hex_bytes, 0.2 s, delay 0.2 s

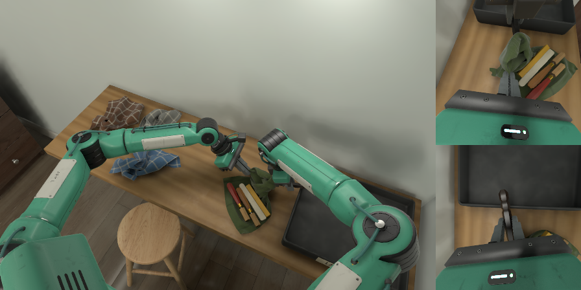R 241 862 480, 39 92 -10, -23 0 -97, 18. L 102 876 540, 64 74 -23, -42 8 -90, 2. Base. Camera 927, 0 80 60, 100 0 0

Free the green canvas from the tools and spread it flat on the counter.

7F98407F878E81591AFF87FB7FE7FD800800800FFF800800800
